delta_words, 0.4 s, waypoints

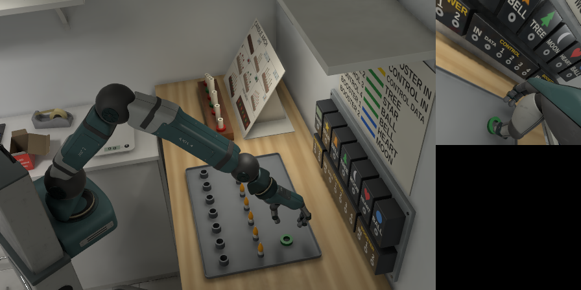R 120 1055 922, 0 100 0, 99 0 -16, 46, tips 15 16 124, 24 77 126, 7 78 125. Base. Camera 1131, -5 64 77, 100 7 0

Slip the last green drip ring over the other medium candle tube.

R left 5 down 27 near 18 cw 2 close 6t500505500i499496500m500498500 B500500500
